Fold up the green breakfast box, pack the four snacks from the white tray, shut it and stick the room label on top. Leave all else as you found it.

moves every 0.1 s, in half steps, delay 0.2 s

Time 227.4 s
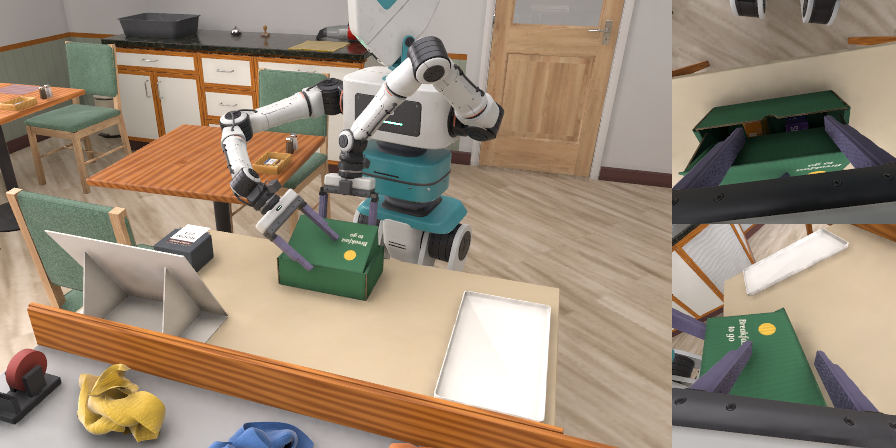C527 R491687574574563474440542432097e425631664 L505691599492597476594499467124e552569589

hold
R500520506497494508500 L508492523502500500500
R500522506493492510497 L521492548504500500500
R502514502491492507497 L521498550508500499500
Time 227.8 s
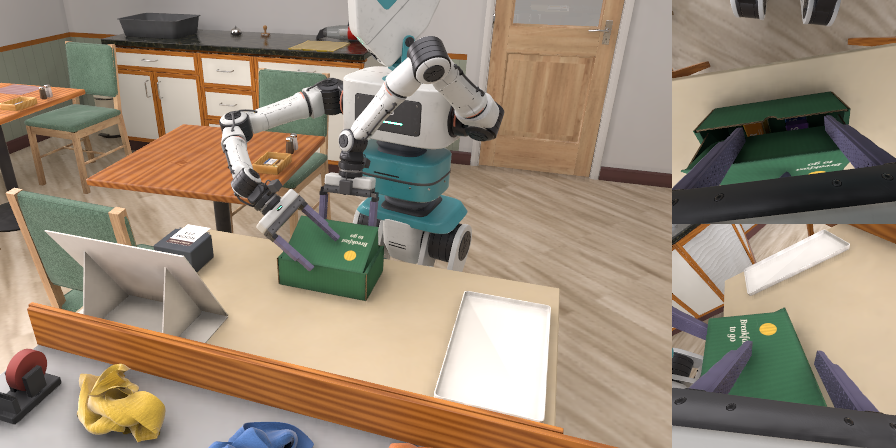C527 R491687574574562474440542432097e425632664 L505691599492597477594499467124e552569589

R502506500489492507495 L514506533508500497500
R504508498489492507500 L505520512506500496500
R506512500487488507500 L500532498506500498500e489528479
R506512500485486507500 L497530490e494534472
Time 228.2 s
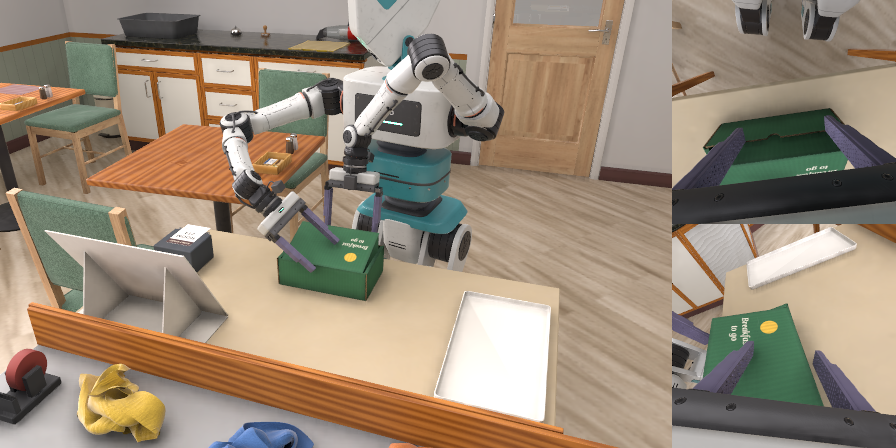C527 R492689575573564475443536426092e425632664 L508690608493598481594500467124e552568590

R504510498483488507496 L495522488e498528476
R506508500483488507500 L497512492e499516488
R504510500485488507500
R504512498488490505500
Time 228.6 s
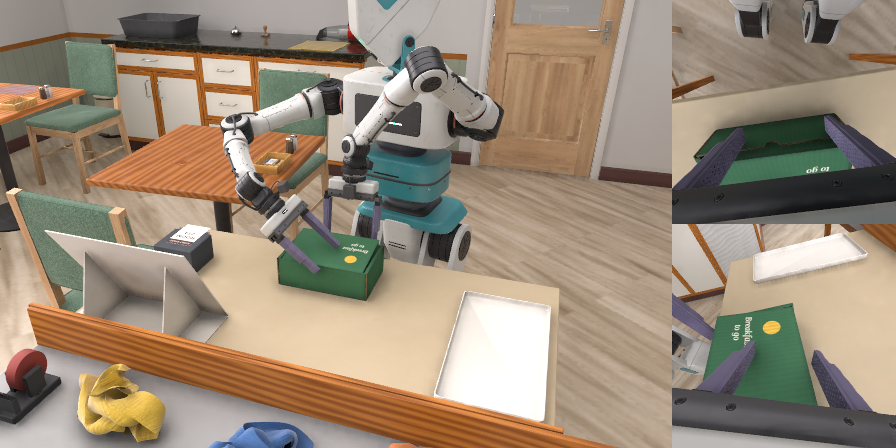C527 R493691575572564475449526418088e426634664 L508696606494599484594500467124e550574585

R502514498492494503500
R500514498496496502500e502502498
R498518500e502502496
R496518500e500500500
